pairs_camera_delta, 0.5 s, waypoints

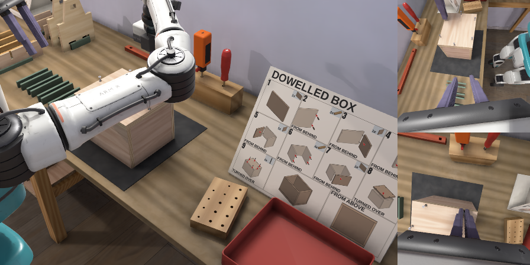R -104 -130 1139, -1 76 65, 78 42 -47, 6. L -449 -239 1167, 39 80 46, -41 59 -69, 37. Base. Camera 812, 1 -76 -65

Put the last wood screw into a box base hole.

R: position x=+0 y=+0 z=+0 rotation rx=+0.0 ry=-0.2 rz=-0.2 grip=+14 | L: position x=+0 y=+0 z=+0 | base forward=+0 left=+0 turn_left=+0.0
